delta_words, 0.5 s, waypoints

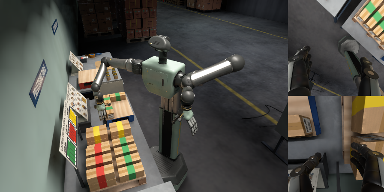R -437 1111 1366, 0 100 0, 29 0 -96, 79, tips 0 -49 145, 23 47 147, 0 47 147, -23 47 147. L 230 813 868, 0 100 0, -78 0 62, 126, tips 0 76 145, 23 -74 147, 0 -74 147, -23 -74 147. Base. Camera 1364, -2 55 84, 100 3 0

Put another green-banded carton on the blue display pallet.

R right 114 up 2 near 163 tipaway 0 open 1t500499500m500500500r500500500 L right 1 near 1 tipaway 0 B500500500
